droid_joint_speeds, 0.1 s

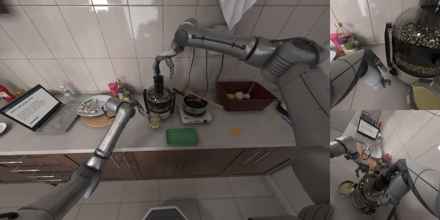R joints 93 47 -70 91 98 -59 5, 715 -26 323, 0 0 -100, 51 86 0, 68, tips 12 9 134, 24 93 135, 7 93 136, -11 93 131. L joints 28 16 -18 104 22 -77 52, 699 123 63, 7 -50 -87, -99 -15 0, 14, tips 15 -29 134, 16 -72 136, 6 -47 80, -11 -44 71. Torso joints 795. Base. Head -3 43. Camera 140 -4 599, 73 -4 -68, -5 -100 0

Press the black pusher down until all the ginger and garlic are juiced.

[-0.03, 0.00, -0.01, 0.02, -0.03, 0.03, 0.01, 0.35, 0.000, 0.000, 0.000, 0.000, 0.000, 0.000, 0.000, 0.000, 0.000, 0.000, 0.000, 0.000, 0.00, 0.00, 0.00, 0.00, 0.00, 0.00, 0.00, 0.86, 0.000, 0.000, 0.000, 0.000, 0.000, 0.000, 0.000, 0.000, 0.000, 0.000, 0.000, 0.000, 0.000, 0.000, 0.000, 0.00, 0.00, 0.00]
